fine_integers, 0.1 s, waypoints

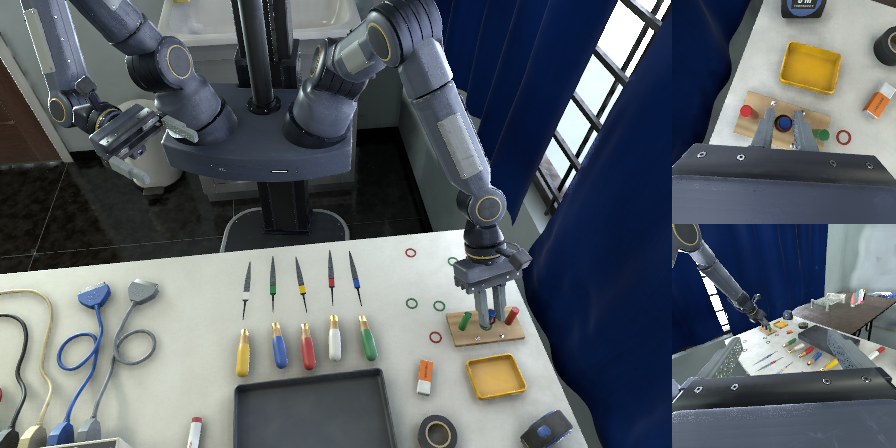R 388 -89 1080, 48 88 -7, 88 -48 -2, 110. L 552 500 849, 51 21 -83, 38 -93 0, 23. Camera 980 223 1616, -64 -2 -77, -4 100 0
38773,-8943,108031,-16373,-9462,-15026,11000,55227,49977,84891,-28510,-5577,-8632,2316

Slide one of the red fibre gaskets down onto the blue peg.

38759,-8915,108044,-16366,-9464,-15037,11000,55232,49989,82999,-28472,-5558,-8669,2121
